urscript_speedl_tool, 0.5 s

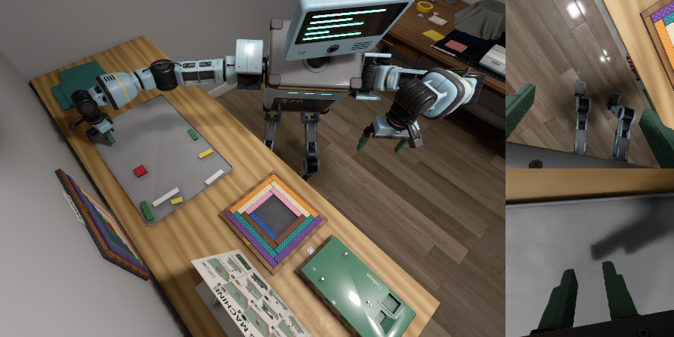R -594 902 713, 1 100 0, -77 1 64, 28. L 416 652 495, 0 100 0, -100 0 4, 110. Base. Camera 948, 2 85 53, 100 -3 0

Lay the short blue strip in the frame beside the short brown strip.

speedl(in_tool([0.000, 0.001, 0.001, 0.00, 0.00, 0.00]), a=5) # right
rq_move(191) # right
speedl(in_tool([0.000, 0.000, 0.000, 0.00, 0.00, 0.00]), a=5) # left
rq_move(0) # left
set_base([-0.041, -0.133, -0.046])
